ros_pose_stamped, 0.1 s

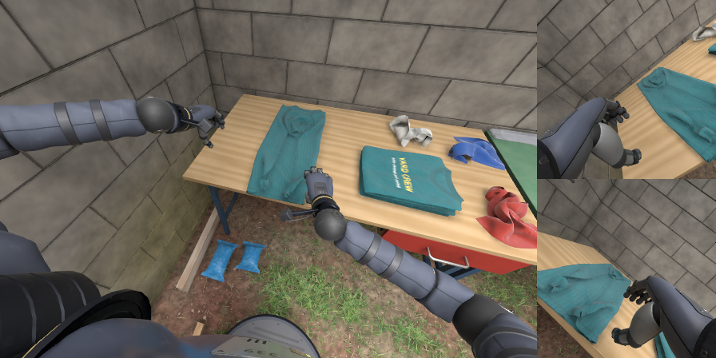R 560 2 911, 51 12 -85, 82 20 53, 59, tips 15 10 124, 21 84 126, 4 85 125, -13 85 122, -28 87 109. L 582 316 1049, 28 -4 -96, -96 8 -28, 59, tips 15 -10 124, 21 -84 126, 4 -84 125, -12 -85 121, -28 -87 109. Base. Head 15 50. Camera 124 20 1452, 62 17 -77, 26 -97 0
right_pose: {position: {x: 0.5600, y: 0.0017, z: 0.9111}, orientation: {x: 0.592, y: 0.757, z: 0.216, w: 0.171}}
right_gripper: {position: 0.0590}
right_thumb: {thumb_x: 0.0153, thumb_y: 0.0101, thumb_z: 0.1241}
right_index: {index_x: 0.0209, index_y: 0.0837, index_z: 0.1256}
right_middle: {middle_x: 0.0042, middle_y: 0.0845, middle_z: 0.1253}
right_ring: {ring_x: -0.0128, ring_y: 0.0854, ring_z: 0.1216}
right_little: {little_x: -0.0277, little_y: 0.0867, little_z: 0.1091}
left_pose: {position: {x: 0.5816, y: 0.3161, z: 1.0490}, orientation: {x: -0.670, y: 0.729, z: -0.112, w: 0.088}}
left_gripper: {position: 0.0591}
left_thumb: {thumb_x: 0.0153, thumb_y: -0.0099, thumb_z: 0.1244}
left_index: {index_x: 0.0210, index_y: -0.0842, index_z: 0.1255}
left_middle: {middle_x: 0.0036, middle_y: -0.0839, middle_z: 0.1250}
left_ring: {ring_x: -0.0124, ring_y: -0.0851, ring_z: 0.1214}
left_little: {little_x: -0.0279, little_y: -0.0867, little_z: 0.1091}
base: {forward: 0.0000, left: 0.0000, turn_left: 0.000}
head: {pan: 0.263, tilt: 0.873}

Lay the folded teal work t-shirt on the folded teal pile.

right_pose: {position: {x: 0.5611, y: 0.0036, z: 0.9022}, orientation: {x: 0.591, y: 0.756, z: 0.222, w: 0.175}}
right_gripper: {position: 0.0598}
right_thumb: {thumb_x: 0.0154, thumb_y: 0.0093, thumb_z: 0.1241}
right_index: {index_x: 0.0209, index_y: 0.0839, index_z: 0.1256}
right_middle: {middle_x: 0.0042, middle_y: 0.0839, middle_z: 0.1253}
right_ring: {ring_x: -0.0128, ring_y: 0.0852, ring_z: 0.1216}
right_little: {little_x: -0.0278, little_y: 0.0869, little_z: 0.1088}
left_pose: {position: {x: 0.5754, y: 0.2940, z: 1.0212}, orientation: {x: -0.652, y: 0.739, z: -0.134, w: 0.107}}
left_gripper: {position: 0.0600}
left_thumb: {thumb_x: 0.0154, thumb_y: -0.0092, thumb_z: 0.1244}
left_index: {index_x: 0.0213, index_y: -0.0845, index_z: 0.1255}
left_middle: {middle_x: 0.0040, middle_y: -0.0834, middle_z: 0.1251}
left_ring: {ring_x: -0.0124, ring_y: -0.0847, ring_z: 0.1214}
